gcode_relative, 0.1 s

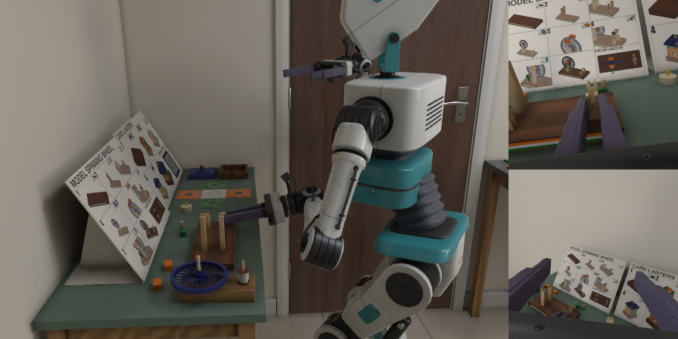R 361 -23 1191, 41 91 -7, 91 -41 -2, 128. L 413 313 810, 79 59 -18, 60 -80 0, 17. Base. Camera -361 1276 1354, 54 -78 -31, -82 -57 -2

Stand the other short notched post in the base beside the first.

T2 G91 G1 X0.0 Y0.0 Z0.0 A0.0 B0.0 C0.0 S32.0
